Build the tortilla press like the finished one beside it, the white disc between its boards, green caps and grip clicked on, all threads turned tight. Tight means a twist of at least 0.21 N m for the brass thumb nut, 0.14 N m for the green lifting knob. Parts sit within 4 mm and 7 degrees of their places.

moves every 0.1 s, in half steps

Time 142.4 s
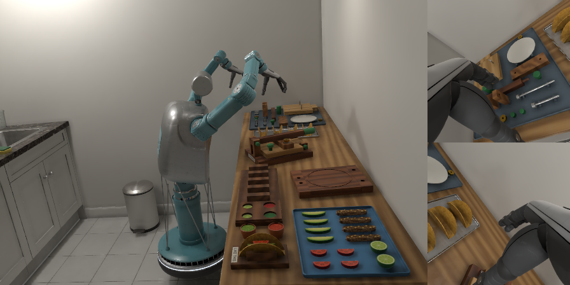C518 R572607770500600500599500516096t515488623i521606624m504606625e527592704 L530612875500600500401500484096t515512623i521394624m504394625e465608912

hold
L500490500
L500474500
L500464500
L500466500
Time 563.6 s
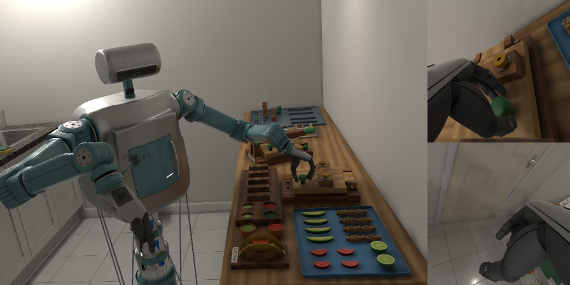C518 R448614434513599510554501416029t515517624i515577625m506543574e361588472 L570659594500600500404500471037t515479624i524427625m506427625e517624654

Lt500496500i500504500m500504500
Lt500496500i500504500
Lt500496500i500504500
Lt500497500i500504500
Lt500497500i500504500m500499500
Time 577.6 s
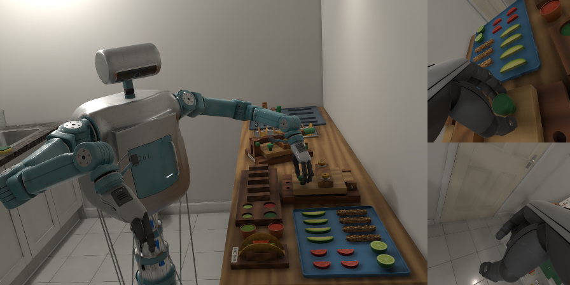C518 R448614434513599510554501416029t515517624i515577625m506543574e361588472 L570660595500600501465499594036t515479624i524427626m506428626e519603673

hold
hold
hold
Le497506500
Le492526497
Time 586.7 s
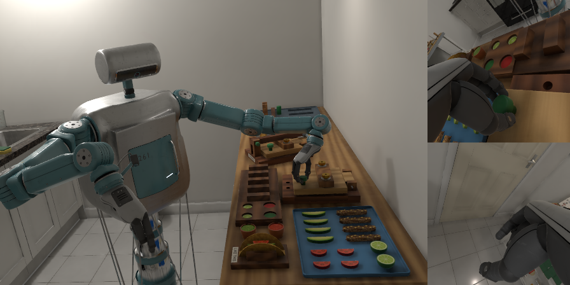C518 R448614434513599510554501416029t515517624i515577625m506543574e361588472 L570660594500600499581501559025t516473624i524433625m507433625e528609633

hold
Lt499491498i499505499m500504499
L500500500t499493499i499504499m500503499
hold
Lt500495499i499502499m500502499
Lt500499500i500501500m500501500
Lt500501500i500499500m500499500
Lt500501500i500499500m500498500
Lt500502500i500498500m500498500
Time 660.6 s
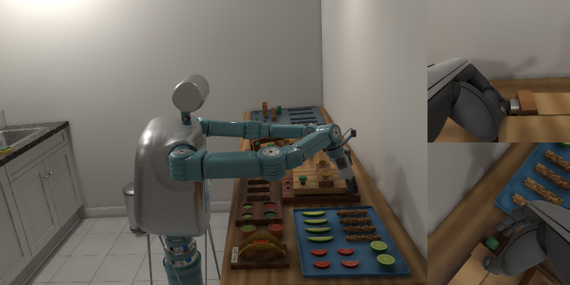C518 R613663583534578552503555416052t515527624i521593625m504593625e534620542 L622670625501574433401493490000t521456580i517452625m506456575e532634687

hold
hold
R501498510 L499500498
R502498520500500497500 L499500496
R504498520
R503500513
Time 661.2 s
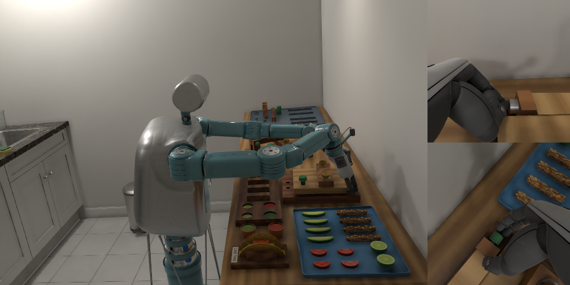C518 R614663587535578552504555416052t515527624i521593625m504593625e535620545 L622670624501574433401493490000t521456580i517452625m506456575e532634687

R501500510 L498500494
R499500511 L496500490500502500500
R500498516503498500500i500499500 L495498486
R499498520i500497501m499497500 L494498481498504501500
R499498523504496499500i500493501m499494500 L493498477
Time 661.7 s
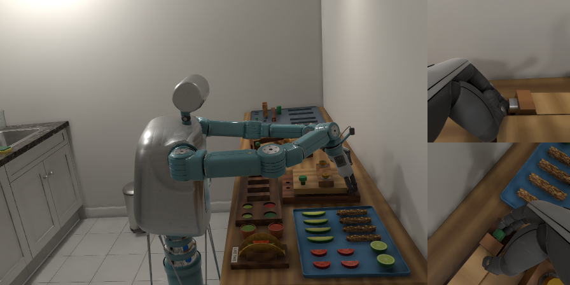C518 R614663589535578552503554416056t515527624i521598625m504597625e535619547 L622669624501574433401493491000t521456580i517450625m506456575e532634687

R500498527i500488502m500490500 L492498473497504500500
R501498528504494499500i500482502m501485499 L492498467i501504499
R501498531507494499500i499477501m502480499 L491498463496506501500
R501500531i499473501m502476499 Li501505498
R501500531i499472501m503475499 Li501507498
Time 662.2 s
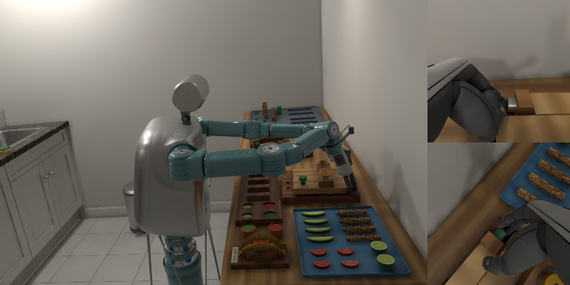C518 R614662589535579551503554416055t515527624i522597625m503596624e535619548 L622669624500574433401492491000t521456580i516448626m506456575e532634687

R501500526i499472500 L492500470496504498500
R502500520506496498500i498472499m503476498 L493500477497504500500
R502500514m502478498 L494502481497504500500i501508497
R502500509506496498500i497478499m502483499 L497502487497502500500
R501500507506498498500i497486500m502491500 L496502490i502509497
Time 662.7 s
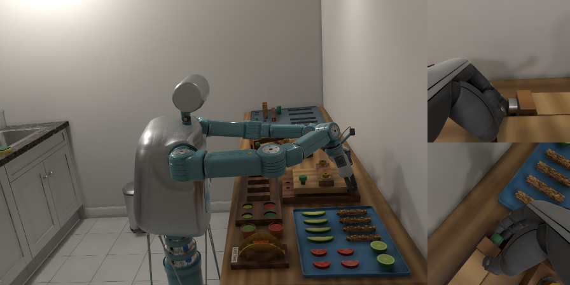C518 R614663587535579550503553415042t515527625i521584626m505584625e535619546 L622670625501574433401493490000t521456580i517451625m506456575e532634687

R500498503504498499500i496497501m501501500 L498502491500502500500
R499496498i496508500m501512500 L497500497i501508497
R498496494i498517498m499520498 L498500501
R497492487i501522496m497522497 L500500506
R498484483i503511498m498506499 L501502507i500499500
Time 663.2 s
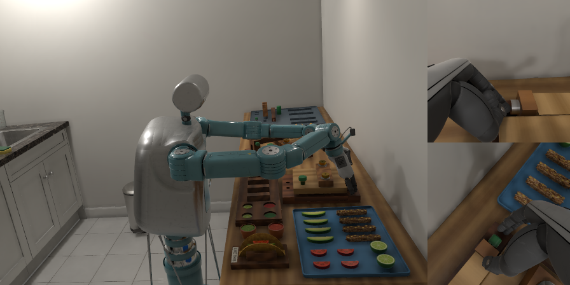C518 R614663585535578552504554416058t515527625i518598625m505601624e534619543 L622670625501574433401493491000t521456580i518458622m506456575e531634687

R497470487i503498500m499494501 Li499495502
R498466491i502491502m501490502 L500500503
R499478496i501492501m501493501
R502492499
Li500499500
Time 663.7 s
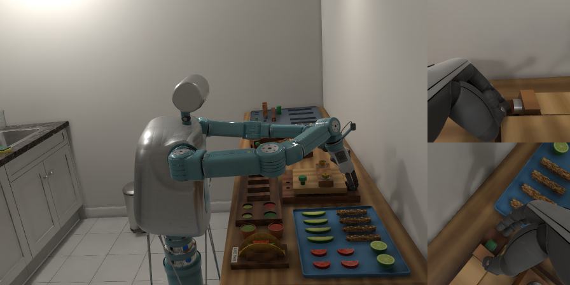C518 R613657583535578552504555416052t515527624i521594625m504594625e534616542 L622670626501574433401493491000t521456580i517453624m506456575e531634688

R500500500
Rt501499500i494494500m500475492
R500494497500492497500i494489500m501450459
R505490496503482495500i495485500m502455450 Li500498501
R506496492506466489500i498487500
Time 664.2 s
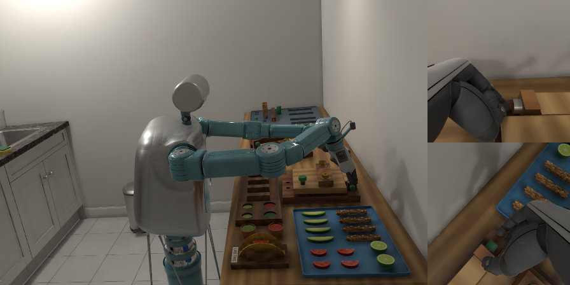C518 R614655583533577555510555417025t515526624i516583625m505548592e534616540 L622670626501574433401493491000t521456580i518454624m506456575e531634688

R509508489508454485500i500488500
R511514488508446482500t500501500i500488500
R512514487507442481500t500512497i501489498m500500498
R514514488507442481500t500501500i500499500m500500499
R514514488507442481500i500499500
